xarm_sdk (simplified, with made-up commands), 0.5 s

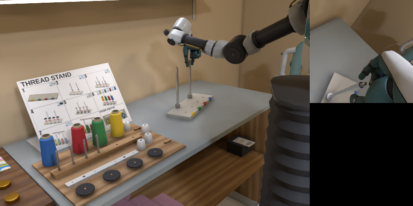R 507 -574 214, 0 -1 -100, -32 -95 1, 20, tips 16 22 124, 15 70 125, 6 44 69, -10 40 65, -22 40 57. Base. Camera 233 861 523, 30 -89 -34, -95 -30 -5
arm.set_servo_cartesian([507.0, -574.5, 213.7, 179.6, -0.1, -18.8])
arm.set_gripper_position(174)
arm.move_thumb(15.6, 22.1, 124.4)
arm.move_index(15.0, 69.6, 125.4)
arm.move_middle(6.0, 43.8, 69.0)
arm.move_ring(-10.0, 40.3, 64.7)
arm.move_little(-21.7, 39.7, 56.7)
base.move(0.0, 0.0, 0.0)

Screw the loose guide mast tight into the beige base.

arm.set_servo_cartesian([507.1, -573.3, 213.4, 180.0, -3.8, -12.8])
arm.set_gripper_position(208)
arm.move_thumb(14.7, 19.7, 124.4)
arm.move_index(15.1, 73.7, 125.4)
arm.move_middle(6.1, 43.7, 73.0)
arm.move_ring(-10.0, 40.2, 66.2)
arm.move_little(-21.8, 39.8, 59.0)
base.move(-0.1, 0.1, 0.0)
